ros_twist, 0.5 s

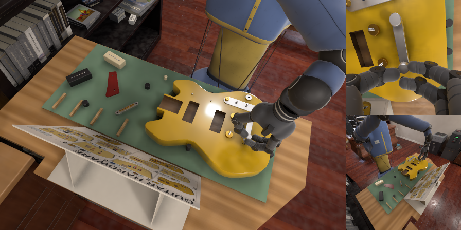R 742 296 92, 1 -15 -99, 1 99 -15, 4, tips 0 -17 159, 15 16 161, -15 3 158. Base. Camera 1154 244 716, -47 -24 -85, -56 82 8

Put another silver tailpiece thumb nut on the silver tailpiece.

twist: {linear: {x: 0.001, y: -0.001, z: -0.011}, angular: {x: 0.00, y: 0.00, z: 0.00}}
gripper: {position: 0.000}
thumb: {thumb_x: 0.000, thumb_y: 0.000, thumb_z: 0.000}
index: {index_x: 0.000, index_y: 0.005, index_z: 0.003}
middle: {middle_x: 0.000, middle_y: 0.000, middle_z: 0.000}
cmd_vel: {linear: {x: 0.000, y: 0.000}, angular: {z: 0.000}}
